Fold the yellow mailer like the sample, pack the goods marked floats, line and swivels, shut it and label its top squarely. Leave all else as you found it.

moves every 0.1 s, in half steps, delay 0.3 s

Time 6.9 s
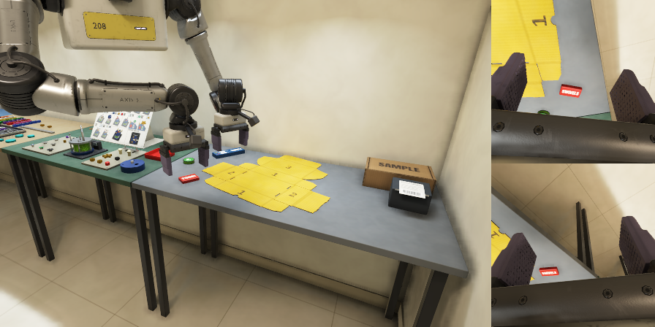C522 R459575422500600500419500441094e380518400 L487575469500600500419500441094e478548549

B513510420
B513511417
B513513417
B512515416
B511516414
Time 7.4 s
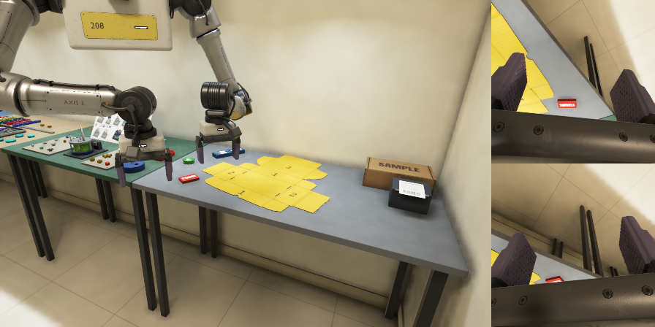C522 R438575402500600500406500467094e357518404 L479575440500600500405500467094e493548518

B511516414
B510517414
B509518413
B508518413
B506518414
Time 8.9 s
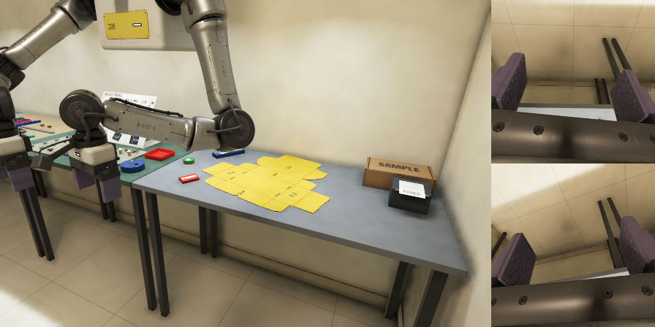C522 R362575401500600500419500559094e317518468 L416575389500600500419500559094e489548422

B497510436
B497509439
B496507443
B496506447
B497506451
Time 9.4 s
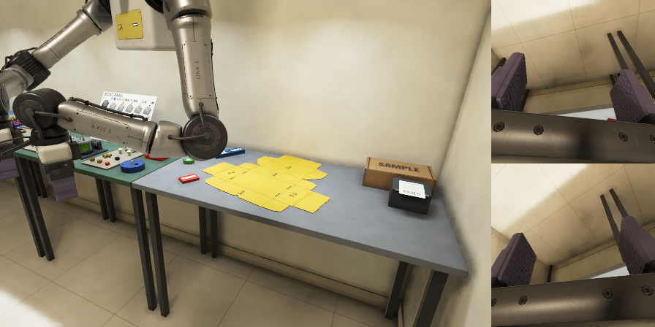C522 R346575417500600500437500578094e320518494 L395575392500600500437500578094e473548405

B497505455
B497504460
B498503464
B498502468
B498502472
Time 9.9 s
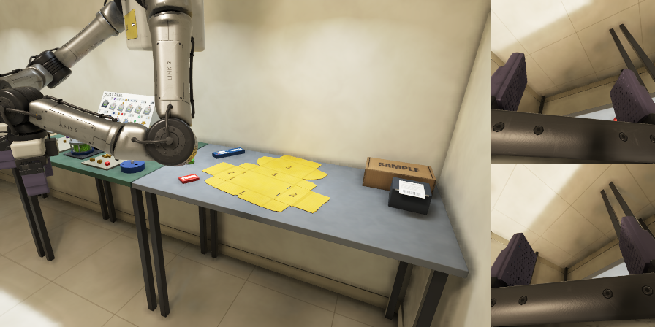C522 R337575433500600500454500589094e326518514 L380575398500600500454500589094e459548396

B498502477
B499501482
B499501487
B499501492
hold
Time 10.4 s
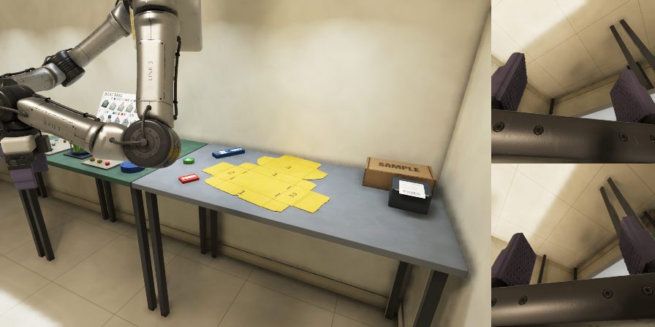C522 R333575444500600500464500593094e332518526 L371575405500600500465500593094e450548393

B500500497
B500500494
B500501489
B499501484
B498501479
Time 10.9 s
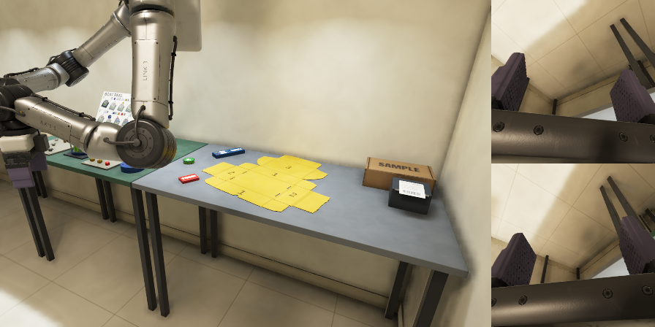C522 R332575447500600500467500594094e333518529 L369575406500600500467500594094e447548393

B498502474
B498502470
B497502465
B497503461
L501500502 B496504457
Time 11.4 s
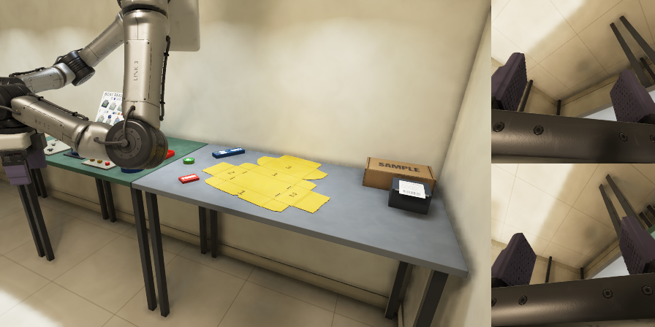C522 R330575454500600500473500596094e337518535 L365575411500600500474500596094e442548392

B495503453
B494503448
B493504444
B492505441
B491505438
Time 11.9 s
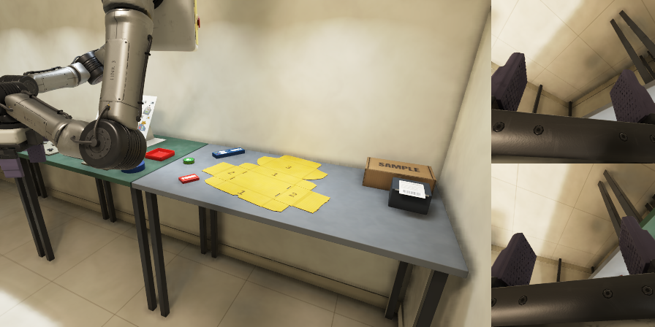C522 R328575469500600500488500599094e348518549 L356575422500600500489500599094e429548391

B490504434
B489504431
B488504428
B487504426
B485504424
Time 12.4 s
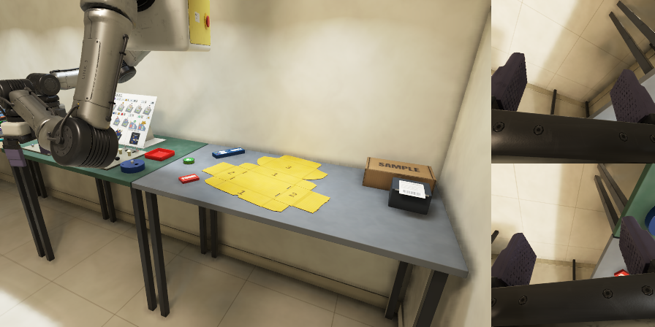C522 R332575493500600500511500599094e369518566 L348575440500600500512500599094e412548394

B484502422
B483501420
B483501417
B482500416
B481498415
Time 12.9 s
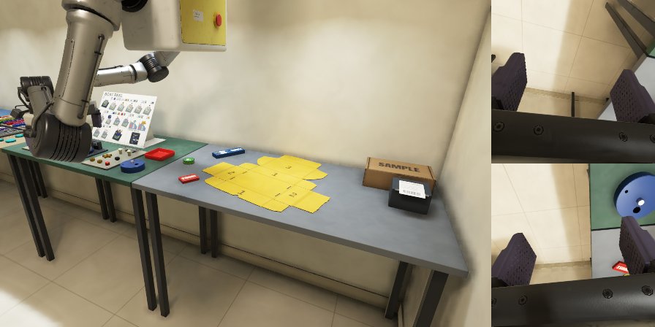C522 R346575521500600500539500592094e402518580 L346575466500600500539500592094e395548403

B481497415
B481496414
B481495413
B481493413
B482492414
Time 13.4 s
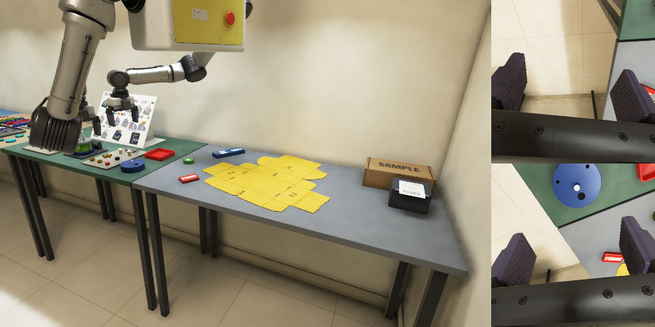C522 R373575548500600500566500575094e444518586 L356575495500600500566500575094e382548420

B483491415
B484490415
B485490416
B487489417
B488488420
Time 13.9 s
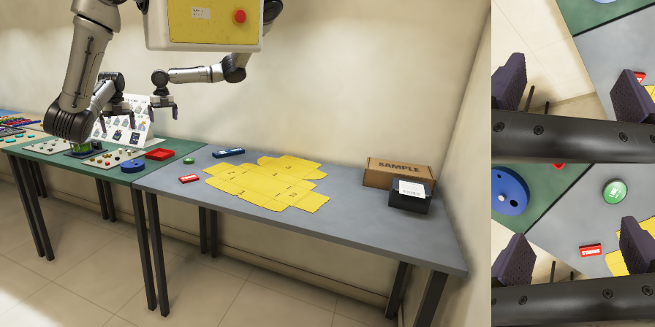C522 R410575567500600500587500550094e491518581 L377575523500600500587500549094e378548444

B489489422
B490489424
B492489426
B493489428
B494490431
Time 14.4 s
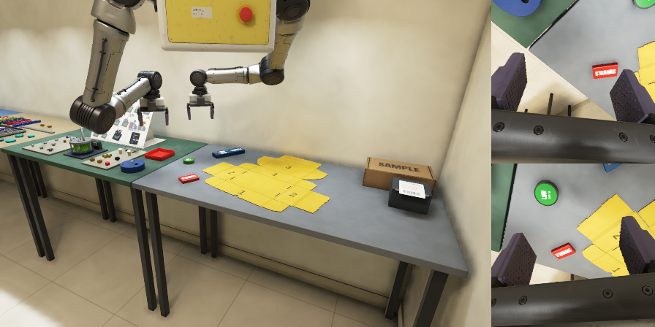C522 R451575577500600500598500520094e531518565 L406575545500600500598500520094e382548470

B495490434
B496491437
B496491441
B497492444
B498493448
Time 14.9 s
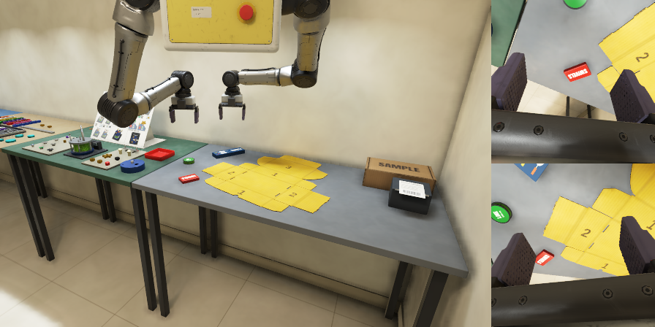C522 R487575577500600500600500493094e562518544 L435575559500600500600500493094e392548493

B499494452
B499495456
B499496461
B500497465
B500497469
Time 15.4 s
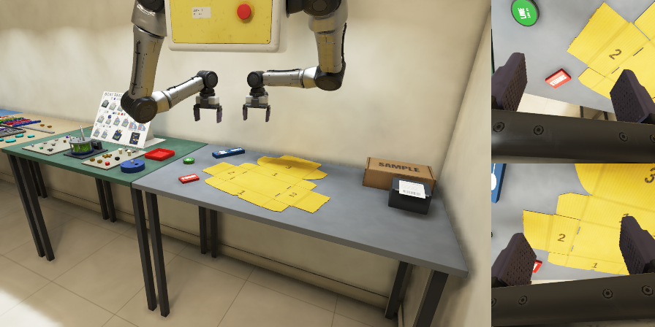C522 R514575573500600500596500473094e580518525 L460575565500600500596500473094e403548509

B500497474
B500498479
B499498484
B500499489
B501499493
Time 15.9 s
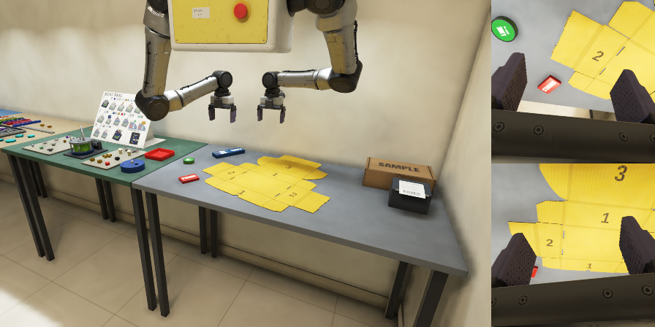C522 R530575568500600500592500461094e589518512 L475575567500600500592500461094e412548519

hold
hold
hold
hold
hold
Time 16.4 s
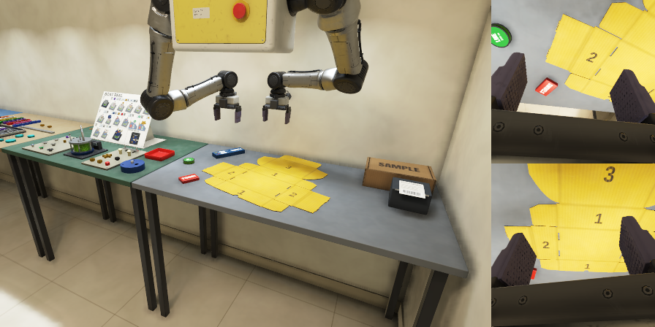C522 R535575566500600500590500457094e591518508 L480575568500600500590500457094e414548522

hold
Le493496508
Le474482533
Le457466554
L499498503e454456562
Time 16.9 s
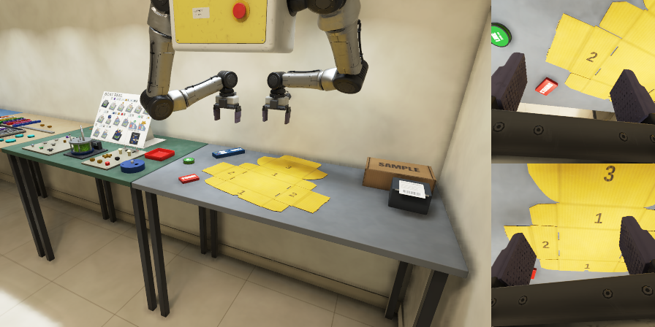C522 R534575566500600500590500457094e591518508 L479575567500600500590500457094e414548522

Le460454564
Le464452564
Le470450561
Le476448561
Le481446558
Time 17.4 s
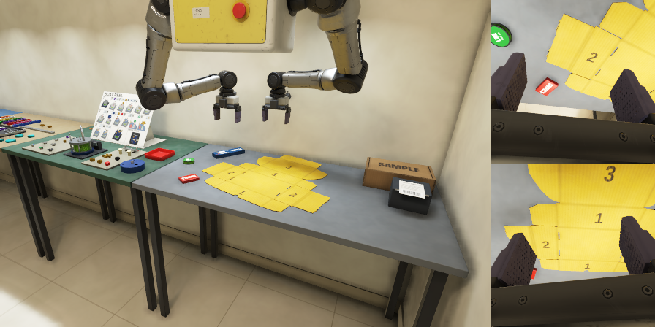C522 R534575566500600500590500457094e591518508 L479575568500600500590500457094e405539535

Le487448555
Le490448554
Le494452547
hold
hold
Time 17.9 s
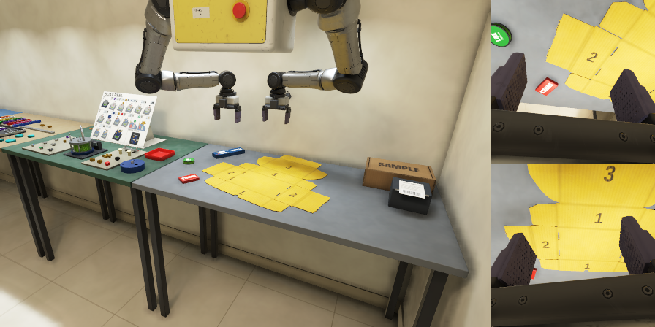C522 R534575566500600500590500457094e591518508 L479575568500600500590500457094e399525551

Le500496504
hold
hold
R499506494500494500500 L502508486500494500460
R500514487500488500500 L504518467499484498460
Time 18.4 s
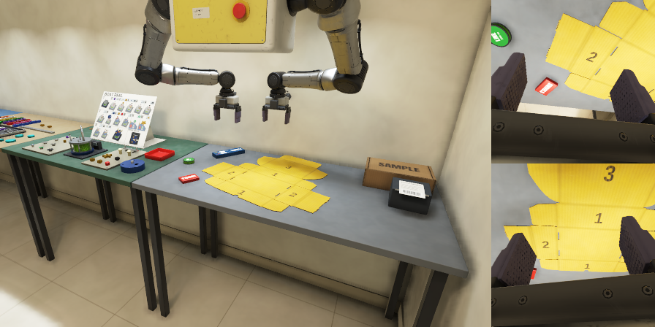C522 R534575566500600500590500457094e591518508 L479575567500600500590500457094e399519558

R501526475500478500500 L507530441499472498460
R501536466500466500500 L509540422501462497500
R502544454500458500500 L511546408501456497460
R501550451500454500500 L509548404501456497460
R500554449500450500500 L511548404500454496466
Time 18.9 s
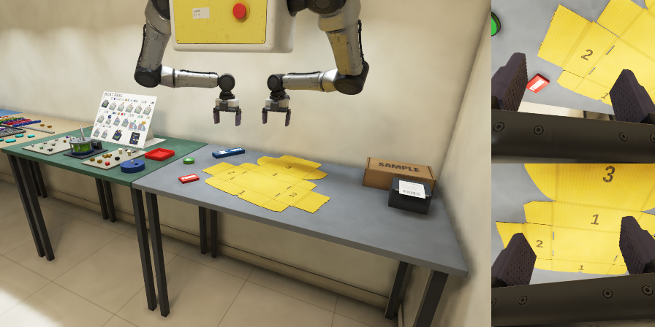C522 R534578563500600500594500466094e592519506 L480578561501600500595499468088e399522554

R500552449500450500500 L510548406498454496500
R502552448500450500500e510504484 L510550406499454498500
R502554450500450500500e509504487 L510550406501454497500
R501552451500452500500 L510548406503454496500
R500552449500452500500 L508548407501454497500e510532415
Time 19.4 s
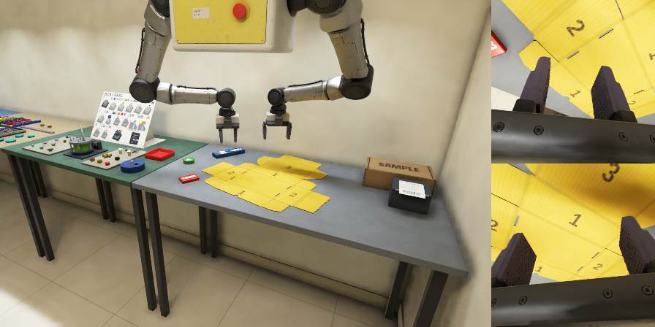C522 R534591550500600500600500509094e596523500 L483591535504600501599496510043e400536536

R500552449500452500500 L510548406501456497500e512526414
R502552453500452500500 L511548408503456496500e513522407
R501546455500456500500 L509546409503456496500e512518405
R501540460500462500500 L507544414501458497500e515512411
R502528472500474500500 L507532437501468497500e513506434
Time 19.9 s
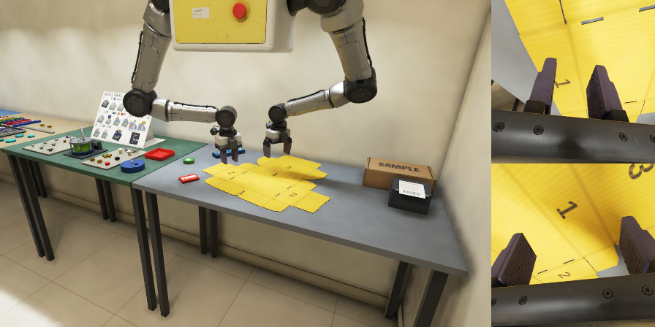C522 R535606536500600500584500553094e597525496 L485605510505600504586494551036e402545513

R501516484499484498500 L505520460502480499500
R500508496500492500500 L501510484500490500500
L500502496
hold
hold
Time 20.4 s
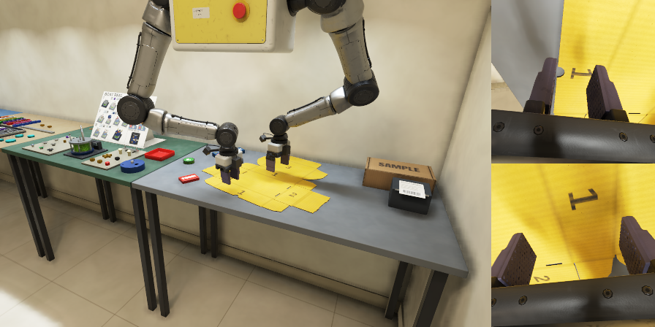C522 R535615527500600500564500577094e597527494 L487615490506600507564491576036e405548493

R500508500 L500510500
R500518500 L498520501502500499500
R500532500 L501534502504500498500
R501540502 L500542500
R500536500 L501536502501500497500
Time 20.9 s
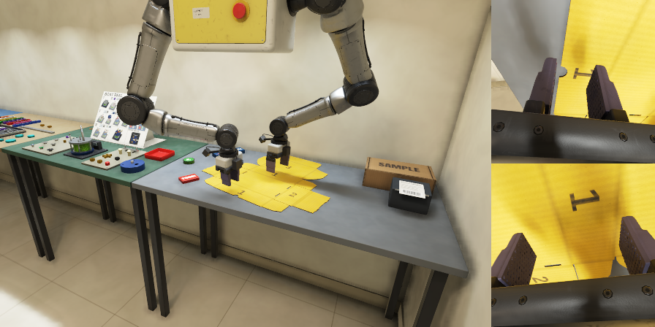C522 R535616527500600500563500577094e596527494 L487616489505600507563491577036e406548492

R498526501 L501526502501500497500e505502506
R500522500 L501520502
R500520500 L502514504
R500516500 L505508506
R500518500 L511508513
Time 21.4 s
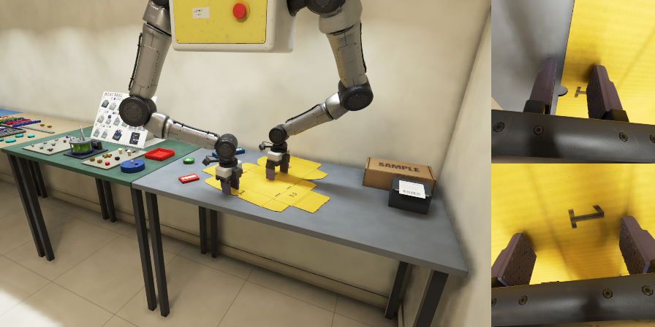C522 R535625527500600500563500577094e592531493 L487625490507599508563489577036e408549491

R499520498 L516506519
R498520496 L520506524
R497520495 L518504523
R495520494 L513502518
L513498518
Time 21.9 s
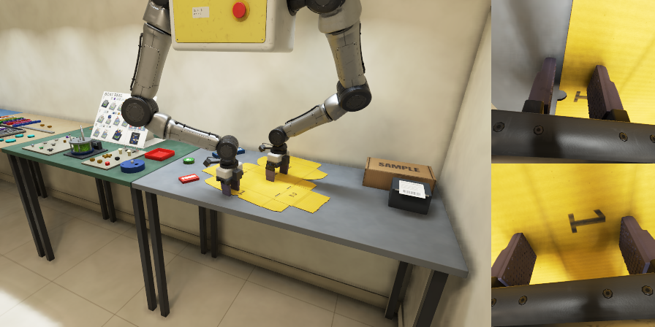C522 R535626527500600500563500577094e591531493 L488626491506600507564491577038e409550493

L513492518
L513482518
L514474520
L518470523e499500512
L518468524
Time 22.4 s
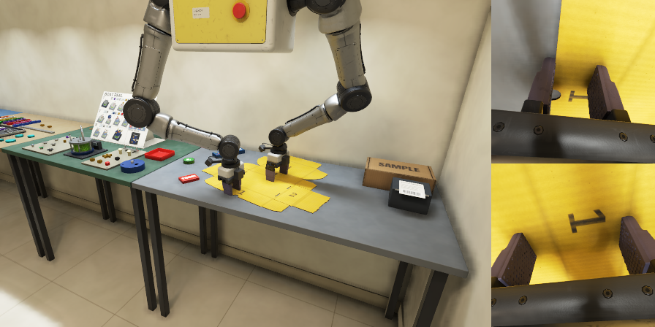C522 R535626527500600500563500577094e591531493 L489626491505600506564492577038e410550493

L522468527
L524470531
L525474533506500495500
L525478533
L518490524
